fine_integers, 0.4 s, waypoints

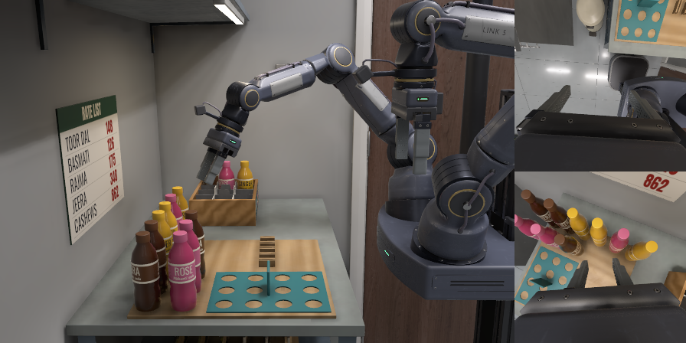R 626 33 221, 43 24 -87, 49 -87 0, 45. L 218 382 335, 0 0 -100, 0 -100 0, 110. Base. Camera 437 1218 510, 5 -97 -23, -100 -5 -2
62627,3320,22070,-28257,-7374,-7372,4484,21823,38230,33523,31414,2,-28,11000,0,0,0

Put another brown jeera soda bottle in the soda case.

64352,14534,21381,-28005,-7806,-7488,4484,21794,38264,33516,31412,0,-14,11000,0,-25,1
